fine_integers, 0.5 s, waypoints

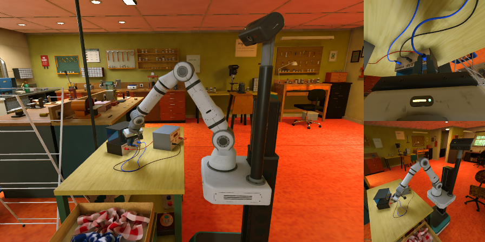R 620 -156 112, 38 -36 -85, 69 72 0, 10. Base. Camera 224 998 569, 5 -96 -26, -100 -5 -1
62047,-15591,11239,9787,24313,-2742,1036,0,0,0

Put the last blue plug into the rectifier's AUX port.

42857,-20856,11997,7138,27607,-1164,0,-14,2,2
